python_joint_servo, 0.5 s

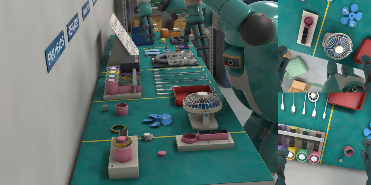R joints 105 74 -47 105 108 -113 -28, 449 -236 288, 0 0 -100, 0 100 0, 126, tips 0 -75 146, 12 74 147, -12 74 147. L joints 112 69 -46 112 -64 115 -14, 398 187 321, 0 1 -100, 0 -100 -1, 126, tips 0 75 145, 12 -74 147, -12 -74 147. Torso joints 423. Base. Camera 919 1436 661, -23 -91 -34, -96 27 -6
right.servo_j([1.828, 1.284, -0.824, 1.838, 1.880, -1.980, -0.494])
right.gripper.move(0.126)
right.move_thumb(0.000, -0.075, 0.146)
right.move_index(0.012, 0.074, 0.147)
right.move_middle(-0.012, 0.074, 0.147)
left.servo_j([1.952, 1.212, -0.808, 1.947, -1.115, 2.013, -0.236])
left.gripper.move(0.126)
left.move_thumb(0.000, 0.075, 0.145)
left.move_index(0.012, -0.074, 0.147)
left.move_middle(-0.012, -0.074, 0.147)
torso.move(0.423)
base.move(0.000, 0.000, 0.000)

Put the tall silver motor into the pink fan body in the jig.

right.servo_j([1.826, 1.287, -0.823, 1.838, 1.879, -1.979, -0.498])
left.servo_j([1.955, 1.208, -0.809, 1.945, -1.115, 2.014, -0.234])
base.move(0.016, 0.079, 0.058)
